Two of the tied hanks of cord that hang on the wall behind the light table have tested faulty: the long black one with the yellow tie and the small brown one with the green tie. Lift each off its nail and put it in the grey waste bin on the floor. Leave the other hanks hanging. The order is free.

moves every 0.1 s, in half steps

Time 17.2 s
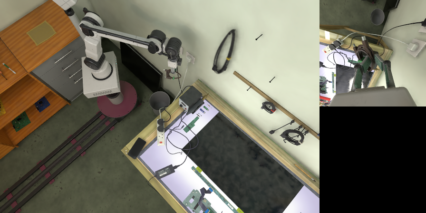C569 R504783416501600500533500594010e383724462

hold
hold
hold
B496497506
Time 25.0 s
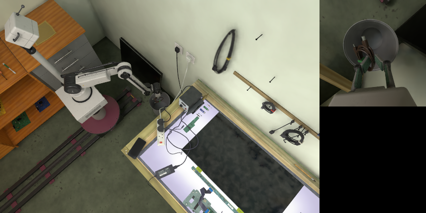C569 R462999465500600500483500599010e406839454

R500562500e500562500
R500562500e500562500
R500562500e500562500
R500560500e500560500
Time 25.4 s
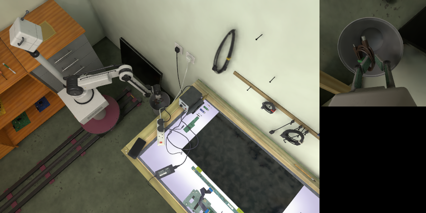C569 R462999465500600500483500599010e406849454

R500560500e500560500
R500558500e500558500
R500556500e500556500
R500554500e500554500
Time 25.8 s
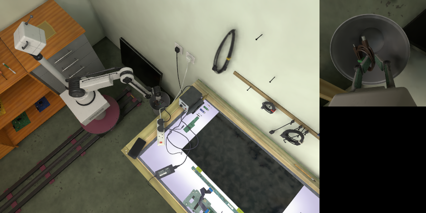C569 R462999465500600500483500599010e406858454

R500554500e500554500
R500556500e500556500
R500556500e500558500
R500556500e500556500
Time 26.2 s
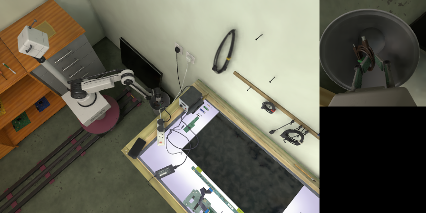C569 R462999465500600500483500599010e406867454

R500550500e498552502
R500540500e500542500
R500528500
hold
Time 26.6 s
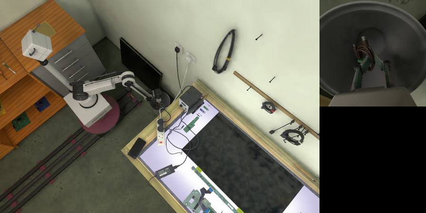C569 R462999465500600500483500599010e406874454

hold
hold
R500502500500500500519
hold
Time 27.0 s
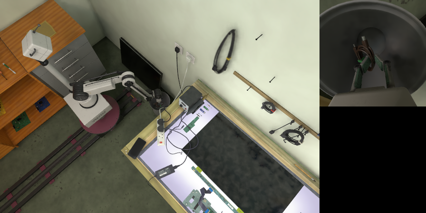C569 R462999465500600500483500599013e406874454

hold
hold
hold
hold
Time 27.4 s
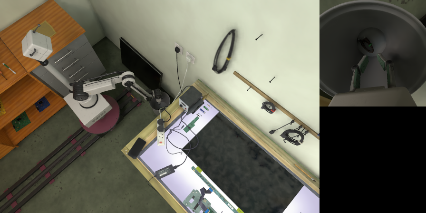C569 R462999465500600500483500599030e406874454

hold
hold
hold
R500496500e500496500
R500488500e500488500
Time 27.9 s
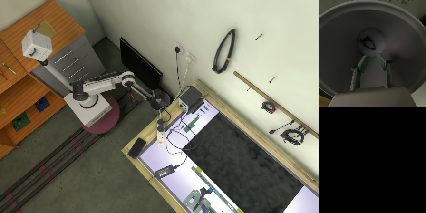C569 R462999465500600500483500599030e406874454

R500476500e500476500
R500464500e500464500
R500452500e500452500
R500440500e500440500
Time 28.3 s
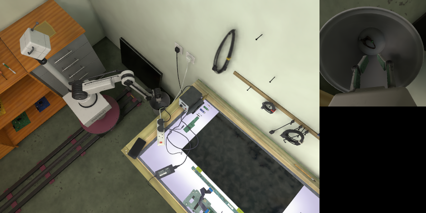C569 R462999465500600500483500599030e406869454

R500432500e498432500
R500432500e500432500
R500432500e500432500
R500436500e500436500
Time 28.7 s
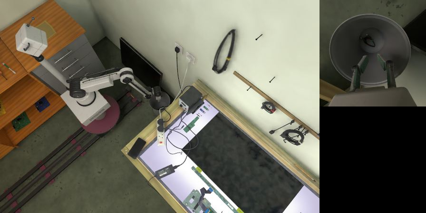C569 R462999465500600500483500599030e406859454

R500438500e500438500
R500440500e500440500
R500438500e498438502
R500438500e500438500
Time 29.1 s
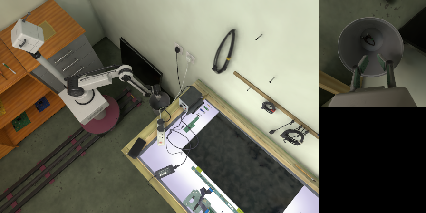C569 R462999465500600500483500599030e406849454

R500440500e500440500
R500440500e498440502
R500440500e500440500
R500440500e500440500
